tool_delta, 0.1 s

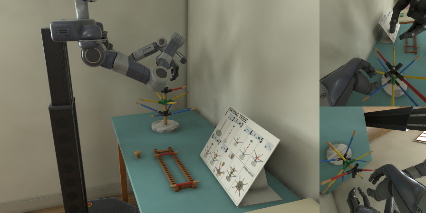R 32 321 1646, 18 53 83, -86 49 -13, 18, tips 15 30 125, 24 64 125, 7 63 126, -10 40 66, -21 39 59. L 51 409 1780, -24 95 -19, -84 -11 53, 18, tips 15 -31 125, 24 -63 126, 6 -63 125, -10 -40 66, -22 -39 59. Base. Camera 718, -1 32 95, 100 3 0

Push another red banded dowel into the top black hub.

R498457489500502517499t500500500m500499500r500500500l500500499 L544473502501497511501t500500500i500500500m500500500r500500500l500500501 B500500500
